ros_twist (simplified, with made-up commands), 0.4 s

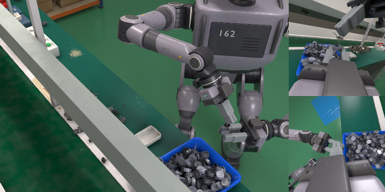R 556 -53 200, 43 52 -74, 77 -64 -1, 0. L 559 -58 134, 34 -93 14, -94 -34 0, 26. Camera 1312 -235 979, -73 -8 -68, -11 99 0

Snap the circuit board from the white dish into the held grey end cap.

right_twist: {linear: {x: 0.002, y: -0.002, z: -0.010}, angular: {x: -0.02, y: 0.02, z: -0.04}}
right_gripper: {position: 0.000}
left_twist: {linear: {x: 0.000, y: 0.000, z: 0.000}, angular: {x: 0.00, y: 0.00, z: 0.00}}
left_gripper: {position: 0.000}
